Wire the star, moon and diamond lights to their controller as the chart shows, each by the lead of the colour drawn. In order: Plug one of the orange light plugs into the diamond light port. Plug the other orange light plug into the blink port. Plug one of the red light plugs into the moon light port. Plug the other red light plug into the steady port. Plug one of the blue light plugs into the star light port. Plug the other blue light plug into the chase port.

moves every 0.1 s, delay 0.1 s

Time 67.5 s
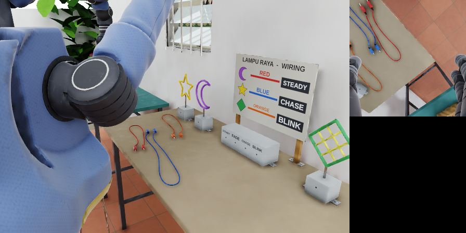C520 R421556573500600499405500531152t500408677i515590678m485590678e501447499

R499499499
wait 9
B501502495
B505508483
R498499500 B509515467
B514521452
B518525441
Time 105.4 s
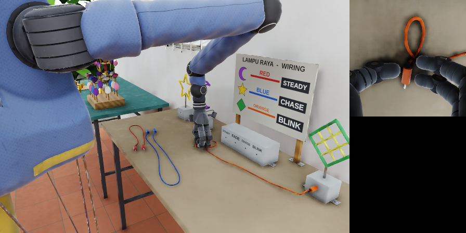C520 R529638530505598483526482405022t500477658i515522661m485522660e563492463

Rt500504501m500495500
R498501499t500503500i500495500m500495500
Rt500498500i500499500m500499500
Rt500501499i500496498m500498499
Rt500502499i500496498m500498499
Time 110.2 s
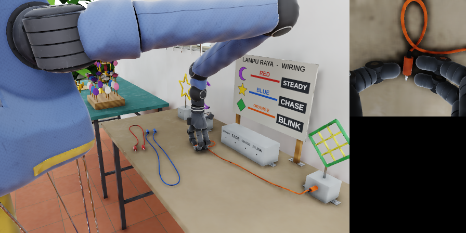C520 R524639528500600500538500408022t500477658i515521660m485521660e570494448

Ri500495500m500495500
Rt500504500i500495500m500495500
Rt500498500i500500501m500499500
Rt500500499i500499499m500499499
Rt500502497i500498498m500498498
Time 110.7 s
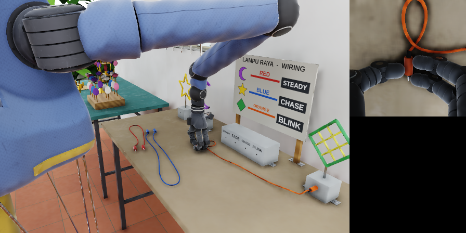C520 R524639528500600500538500408010t500484659i515516660m485515660e570494448

Rt500506497i500495498m500495498
hold
hold
Ri500496499
Rt500504499m500497499
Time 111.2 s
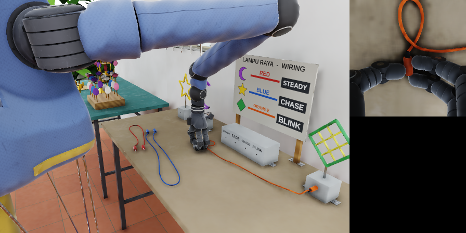C520 R524639528500600500538500408006t500486657i515515659m485513659e570494448

R498499499i500496498
R497499495
R495499491500501500500
R492499484500502500500t500503499i500496499
R490498478500503500500i500497499m500498500
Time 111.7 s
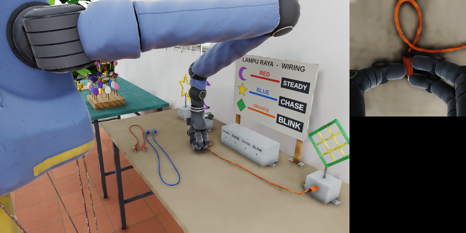C520 R523639526500600500538500407005t500486657i515514659m485513659e570494447

R489499477500503499500
R490499480500502500500t500502499
R493500485500501500500i500498499m500499500
R495500490500501500500
Rt500501500
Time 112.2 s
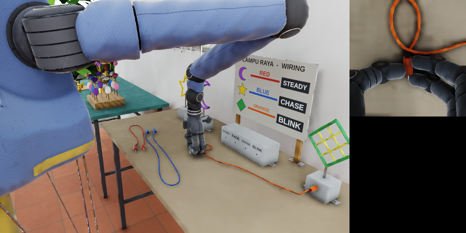C520 R519639516500600501534501406005t500486658i515514660m485512659e572495440

hold
hold
Rt500501500i500499500m500500501
Rt500500499i500500501m500500501
Rt500499500i500502500m500502500
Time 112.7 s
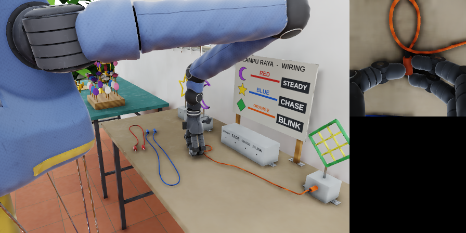C520 R519639514500600501533501406006t500485658i515514660m485512659e572495439

Rt500497500i500503500m500503500
Rt500496500i500504499m500504499
Rt500494501i500505500m500506500
hold
hold
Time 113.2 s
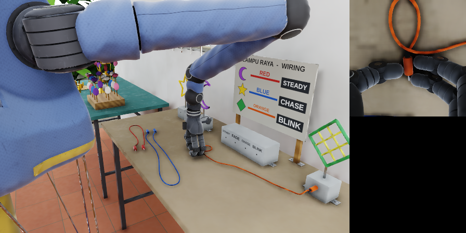C520 R519639514500600501533501406014t500481658i515518660m485517659e572495439

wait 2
Rm500501500
hold
R500499500500499500500
R502499501500497500500
R504499502500493500500
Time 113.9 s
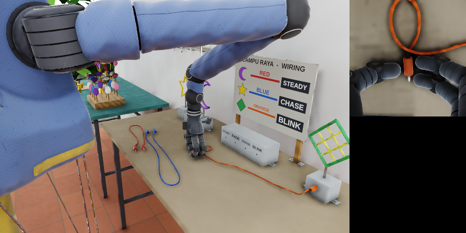C520 R519639515500600501535501406020t500478659i515521660m485520660e572495439

R506499504500489499500e499496502
R507498504500488499500e499496502
R506498504500491500500e501503497
R503499502500495500500e502508495
Re502508495
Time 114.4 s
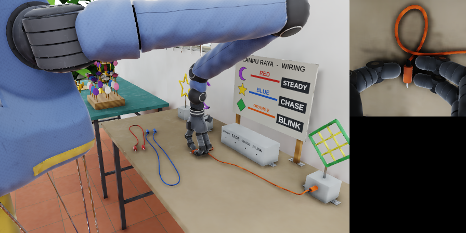C520 R523639516500600500550500413020t500478659i515520660m485520660e572494439

hold
hold
hold
R501499501t500505500i500495500m500496500
R503499501
Rt500505500i500495500m500496500
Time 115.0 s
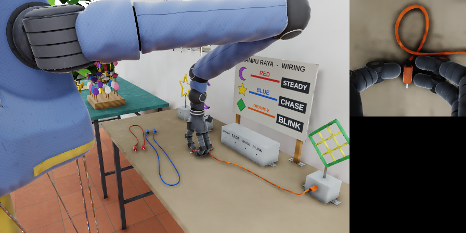C520 R523639517500600501550500414019t500479659i515520660m485520660e573496438

R500498500t500499500i500499500m500500501
Rt500504497i500496498m500496498
Rt500509494i500493496m500492496
Rt500511494i500491496m500491496
hold
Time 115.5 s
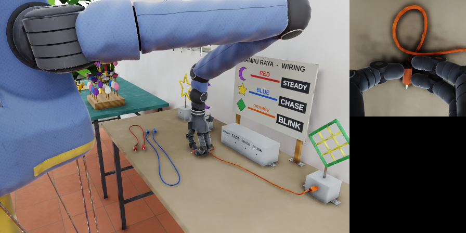C520 R524639517500600501550500414008t500484657i515514659m485515659e573495438

R499499500t500507497i500494497
hold
Rt500511494i500490495m500489495
Rt500512494
R499498500i500489495m500488495
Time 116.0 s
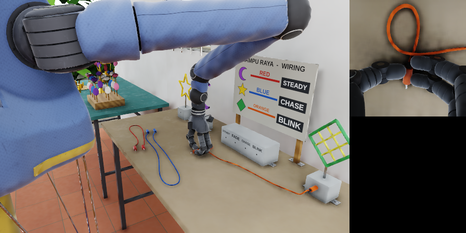C520 R524639517500600501550500414005t500486656i515513659m485515659e573496438

R499497500
R499490500
R499480499t500512493i500489494m500487494
R504473492500512500500t500513493
R510470484500528501500e504488471
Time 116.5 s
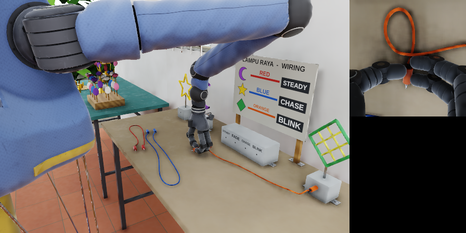C520 R524635517500600501550500414004t500486657i515512659m485515660e573493437

R515477478500539501500e506493463
R516486476500545501500e505502464
R516495476499548501500e506508463
R516498478499548501500e504510467
R515500479500548501500e503510467
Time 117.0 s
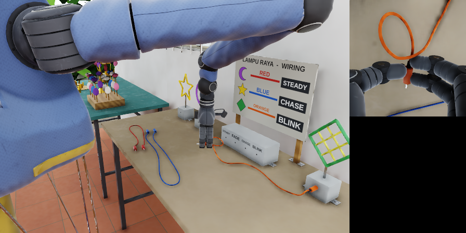C520 R532626506499600501482501402004t500487657i515512659m485515660e576491418

R514501479500548501500e502509469
R513500479500548501500
R513500480500548500500
R514501480500548500500e500511470
R514501481500548500500e500507470
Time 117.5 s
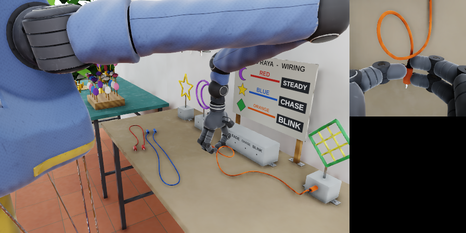C520 R541626495499600502412500453004t500487657i515512659m485515660e577496401

R514501480500548500500e499507470
R515500479500548500500e498507470
R517501479500548500500e497509472
R519502480501548500500e496507473
R523504483501546500500e497507477
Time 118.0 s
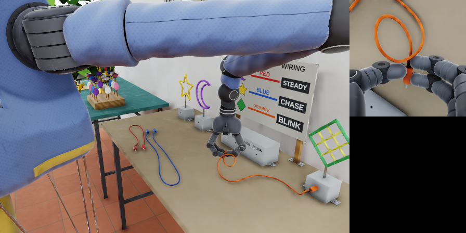C520 R550628484501600503408500540004t500487657i515512659m485515660e577499386

R526504487500542500500e497507482
R524505495500528500500
R517506501500511500500
R510500505500502499500
R503500502
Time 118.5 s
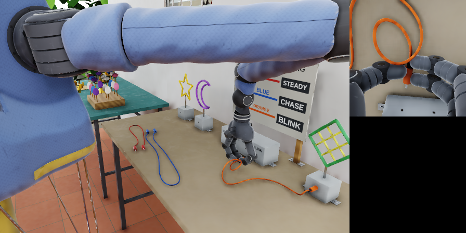C520 R562631480502600502447499585004t500487657i515512659m485515660e576502379

hold
hold
hold
hold
hold
R498498501
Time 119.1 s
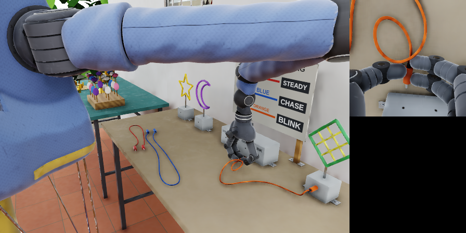C520 R564631480503600502447500585004t500487657i515512659m485515660e576502380

hold
hold
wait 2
Re501497501
R502499502
R506499504
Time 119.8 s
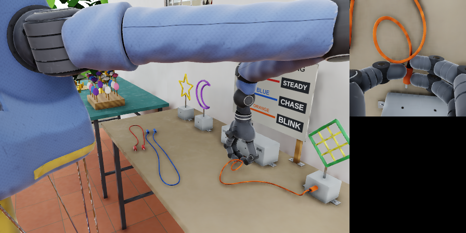C520 R563631480503600502447500585004t500487657i515512659m485515660e576502380

R511500505500501499500
R515498507501502498500
R516498508
R515498508
R511498507
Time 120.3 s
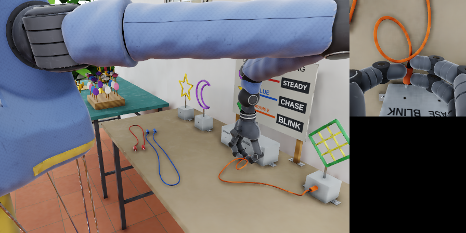C520 R570631484504600503448500585004t500487657i515512659m485515660e576501383

R507499504
R504498503
R504498502
R503498502
R502498502
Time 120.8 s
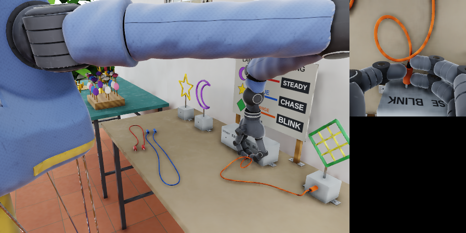C520 R574631486504600503448500585004t500487657i515512659m485515660e577501385

R503498503
R504498503
R504498503
R504498503e500499503
R505498504e501498503
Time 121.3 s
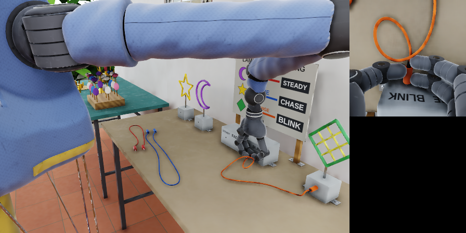C520 R576631487504600503448500585004t500487657i515512660m485515660e577501386

R506498504e500499503
R506498504
hold
R501498502
R499498501
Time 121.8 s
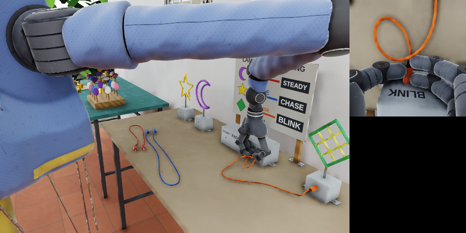C520 R577631488504600503448500585004t500487657i515512659m485514660e577500387

R499498500
R498498500
hold
hold
Ri500489494
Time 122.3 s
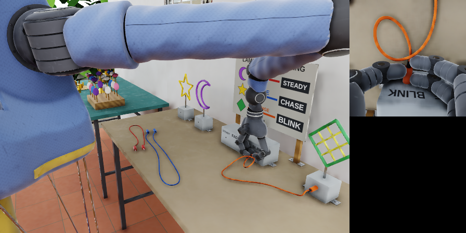C520 R577631488505600503448500585004t500487657i515512659m485514660e577500386

Rt500508495i500493496m500492496
Rt500498499i500502499m500501498
Rt500491501i500509500m500507500
Rt500491501i500510500m500508500
Rt500491502i500509501m500508501
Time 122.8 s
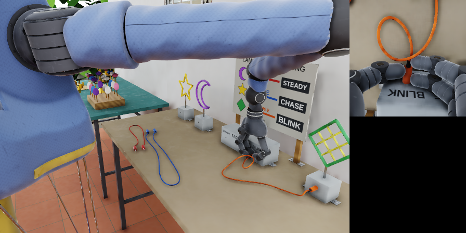C520 R577631488504600503448500585013t500482658i515517659m485517659e577500386

Rt500497501i500503501
hold
R498497499i500499500m500499500
R495489499
R488480499500498499500
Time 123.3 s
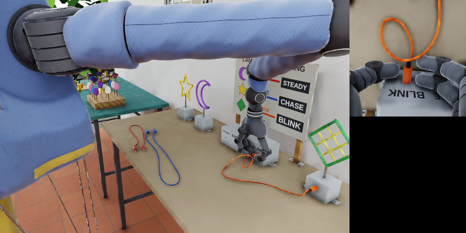C520 R577631488504600503448500585023t500477659i515522660m485523660e577500386

R472475503500488500500
R456476509501476501500
R449483515500464501500e501490514
R448491518500456501500e502491521
R450496519500452502500e502494525
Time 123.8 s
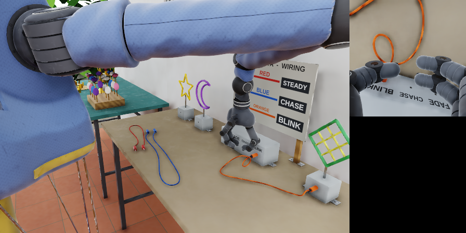C520 R561621490503600505423499564022t500477659i515522660m485522660e576496387

R453498518500452502500e502496526
R455498517499452502500e502496530
R457497516499453502500e500495535
R459497516499453502500e499494537
R460498515498452502500e498494541
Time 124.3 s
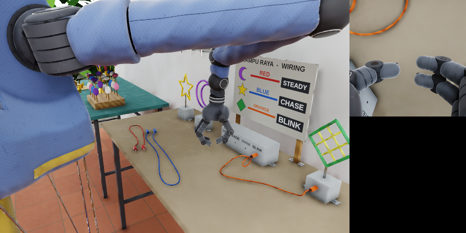C520 R536620499496600503402497481022t500477659i515522660m485522660e577492404

R460498515498452501500e496493546
R461498515498453501500e494492547
R461498514498453501500e492491548
R461498514497452500500e489491553
R461497515497452500500e487491554
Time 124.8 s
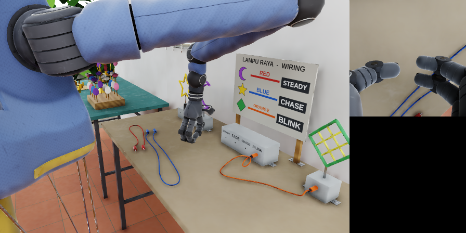C520 R515619507494600495453493412022t500477659i515522660m485522660e573487429

R461498515498453500500e482491555
R460498515498453499500
R459497514498453498500
R458497514498452498500e474491555
R458498514499452498500e471491553
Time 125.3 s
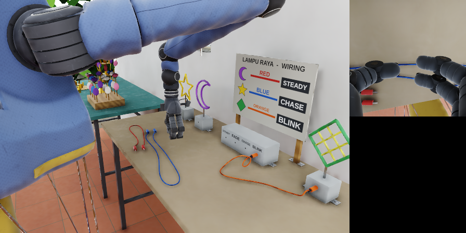C520 R495619514504599489539488408022t500477659i515522660m485522660e562481461

R457498515499453498500e469491551
R455498515499453498500e467493549
R453498516499453498500e462493549
R450498517500453498500
R451497516500457498500
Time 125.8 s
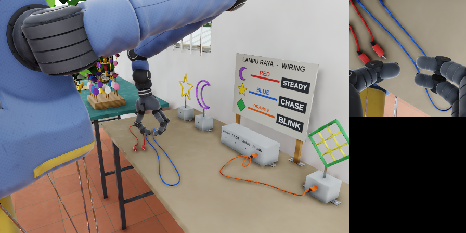C520 R472618522515599495595484473022t500477659i515522660m485522660e542475490

R454497515501463498500
R466498512501474499500
R478499507500485500500
R490499503500494500500
hold
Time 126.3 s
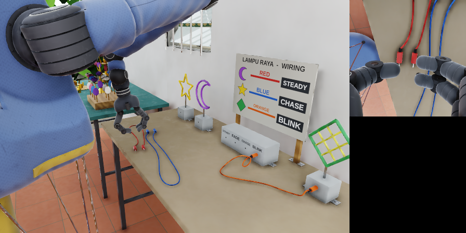C520 R452617529518598505594481530022t500477659i515522660m485522660e525474507

hold
hold
R499508499500499500500
R499518498500498500500
R499529498500497501500e504524503
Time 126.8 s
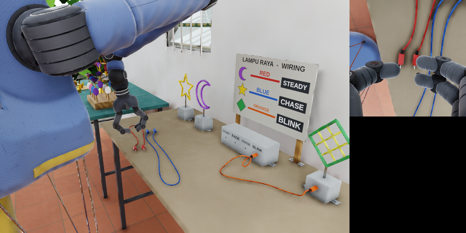C520 R451619529518598506593481531022t500477659i515522660m485522660e525475507

R499535498501497501500
R500533498
R499527498500499500500
R498518499
R498510500
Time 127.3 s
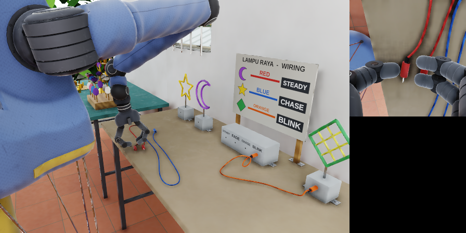C520 R452635528516598506592482535022t500477659i515522660m485522660e526489510

R497504499500500501500
R496501499499500503500
R493500499499500505500
R492500499499500505500
R491501498498500506500
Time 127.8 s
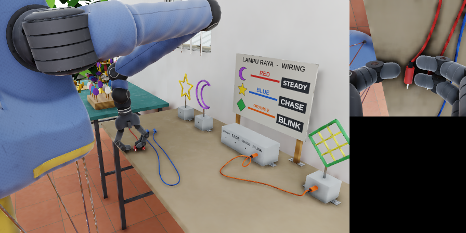C520 R450638527512599505593487536022t500477659i515522660m485522660e528493509

R490501499497500507500
R492501499497500507500t500499500
R494501500498500507500
hold
hold
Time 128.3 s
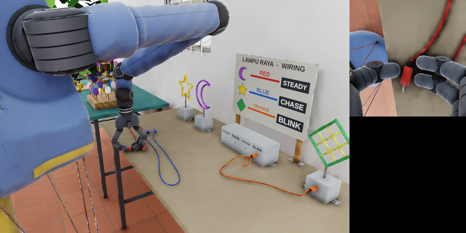C520 R446639527501600501593499536022t500477659i515522660m485522660e535497503

hold
R498499500500506499500i500500501
R498499501500513498500
R499499502500516497500
R499499502501515496500
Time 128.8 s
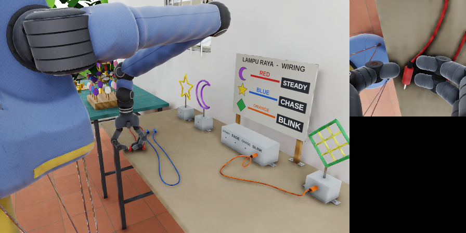C520 R446639527501600501596499527023t500476659i515522660m485522660e535497503

R498499501501509497500
R498499500500503499500t500501500
hold
hold
hold
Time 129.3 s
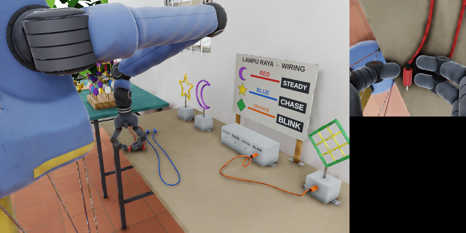C520 R446639527504600501599496513022t500477659i515522660m485522660e532498505

hold
R499500500t500499500
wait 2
R500500498t500504501i500495500m500496500
Rm500495500e501498499
Ri500494500m500495500
R499500499t500503500i500495500m500495500
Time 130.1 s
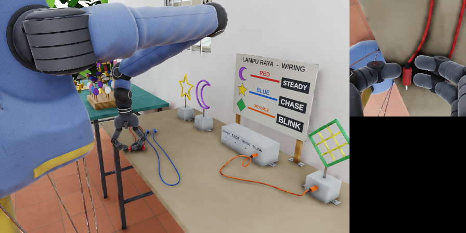C520 R446639527504600501599496513016t500480658i515519660m485519660e532497505

Rt500503500
Rt500503500
Rt500503498i500495498m500496498
R499500500t500508496i500491496m500492496
Rt500511494i500489494m500489495
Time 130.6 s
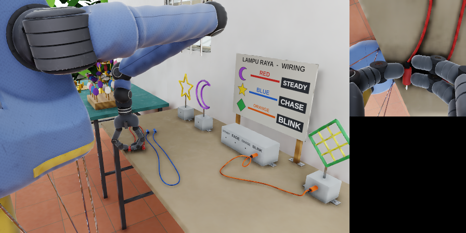C520 R446639527504600501599496513009t500483658i515514661m485515660e532497505

Rt500513493i500488494m500488494
Ri500488494m500487494
hold
R499496500t500512493
R499488500i500488493m500486493
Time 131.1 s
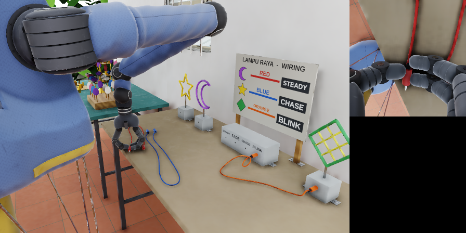C520 R446639527504600501599495513004t500486657i515511660m485514660e532497505

R501479501500503500500
R509472506500515500500t500513493
R517471512500529500500
R522478517499539501500
R524488518499543501500e517499481
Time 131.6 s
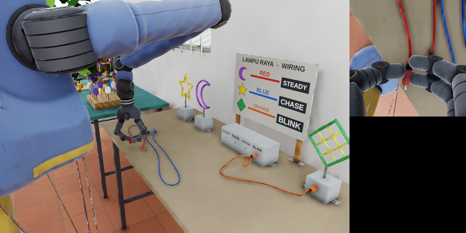C520 R450628529504600501600496491004t500486657i515511660m485514661e536489501

R525496518499545501500e518505481
R523498517500545501500e515509483
R522500516500546501500e515512483
R521500515500546500500
R520500514500545500500
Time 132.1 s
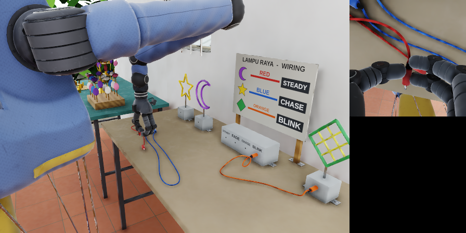C520 R463626539501600497560497420004t500486657i515511660m485514661e545491491

R520500514501545500500
R519501514501545500500
R519500514501545500500e511513486
R519500513501546500500e511511486
R518500513501545500500e511512486
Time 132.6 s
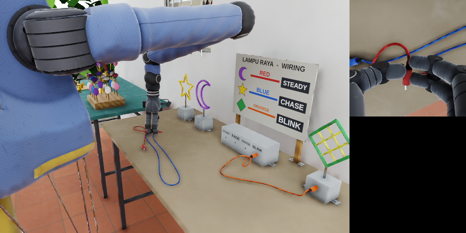C520 R474626547498600498480497402004t500486657i515511660m485514661e551499484

R519500513501545500500e508513488
R519501513500545500500e508514489
R519499514501545500500
R519499514501545499500
R519500514500546499500e500492500
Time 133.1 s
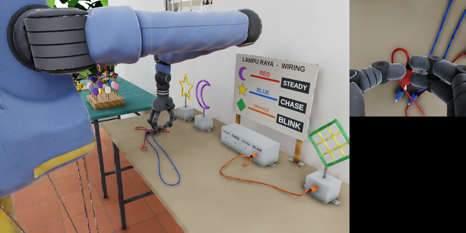C520 R485627555497600501414498450004t500486657i515511660m485514661e556505478

R520500515500546500500e499491501
R521499516501545499500
R522501515500545499500
R524502516500545500500
R525502518500545500500
